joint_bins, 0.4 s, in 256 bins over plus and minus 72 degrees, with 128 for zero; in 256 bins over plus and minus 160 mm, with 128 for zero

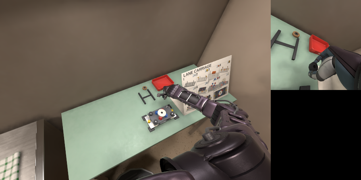R joints 16 54 -37 75 24 -41 58, 471 -431 74, 0 -1 -100, 88 -48 1, 13, tips 12 21 104, 13 55 105, 6 36 55, -8 34 50, -18 33 46. Torso joints 860. Base. Camera 119 -37 755, 56 -27 -78, -44 -90 0

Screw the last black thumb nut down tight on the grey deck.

112 149 126 151 138 145 118 0 129 130 127 129 126 127 128 129 127 128 129 127 128 129 126 128 128 128 128
